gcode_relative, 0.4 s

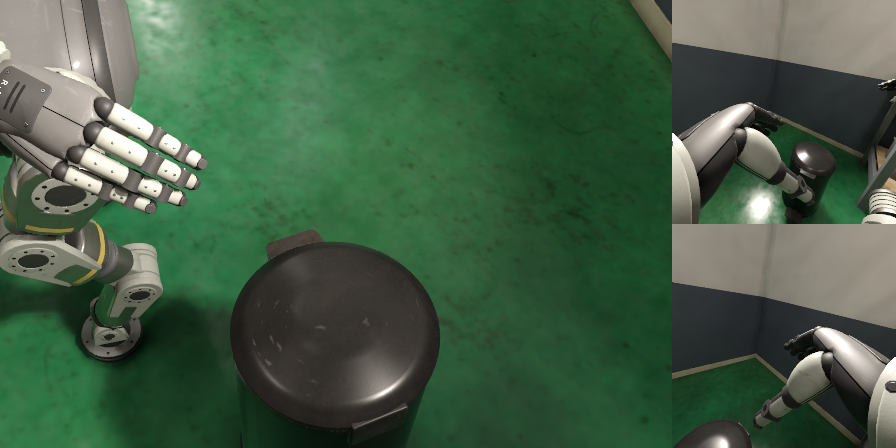R 270 -447 769, 66 2 -75, 46 -81 38, 81, tips 13 -10 103, 18 89 104, 3 90 105, -11 90 102, -24 88 86. L 403 46 719, -36 -73 -58, -81 55 -19, 81, tips 13 10 103, 18 -89 104, 3 -89 105, -11 -90 102, -24 -88 86. Camera 272 -863 1236, 19 55 -81, 97 -25 5

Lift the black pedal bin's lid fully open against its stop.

T1 G91 G1 X-0.4 Y0.0 Z-37.6 A-0.1 B-0.2 C0.0 S80.6
T2 G91 G1 X0.1 Y-0.1 Z-37.2 A0.1 B-0.2 C-0.1 S80.6
